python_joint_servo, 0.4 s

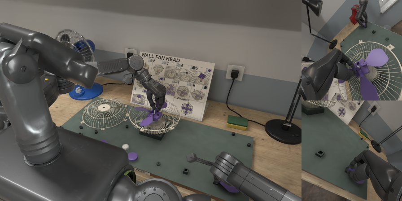R joints 108 85 -130 136 35 -54 72, 365 -318 47, 5 0 -100, 100 -1 5, 0, tips 16 36 124, 18 55 126, 6 45 63, -10 42 56, -22 41 51. L joints 93 16 -95 57 127 -64 -60, 560 -1 140, 2 -4 -100, 4 100 -4, 0, tips 15 -36 124, 16 -56 125, 6 -45 63, -10 -43 56, -22 -42 51. Torso joints 347. Base. Camera -187 -304 714, 76 34 -55, 40 -92 -1
right.servo_j([1.881, 1.484, -2.264, 2.371, 0.605, -0.941, 1.250])
right.gripper.move(0.000)
right.move_thumb(0.016, 0.036, 0.124)
right.move_index(0.018, 0.055, 0.126)
right.move_middle(0.006, 0.045, 0.063)
right.move_ring(-0.010, 0.042, 0.056)
right.move_little(-0.022, 0.041, 0.051)
left.servo_j([1.627, 0.285, -1.655, 1.002, 2.217, -1.116, -1.045])
left.gripper.move(0.000)
left.move_thumb(0.015, -0.036, 0.124)
left.move_index(0.016, -0.056, 0.125)
left.move_middle(0.006, -0.045, 0.063)
left.move_ring(-0.010, -0.043, 0.056)
left.move_little(-0.022, -0.042, 0.051)
torso.move(0.347)
base.move(0.000, 0.000, 0.000)

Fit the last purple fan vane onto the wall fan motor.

right.servo_j([1.908, 1.495, -2.236, 2.385, 0.667, -0.968, 1.209])
right.move_thumb(0.017, 0.050, 0.119)
right.move_index(0.019, 0.040, 0.120)
right.move_middle(0.006, 0.044, 0.063)
right.move_little(-0.021, 0.041, 0.051)
left.servo_j([1.624, 0.292, -1.656, 1.015, 2.214, -1.107, -1.038])
left.move_thumb(0.017, -0.050, 0.119)
left.move_index(0.019, -0.041, 0.119)
left.move_ring(-0.010, -0.042, 0.057)
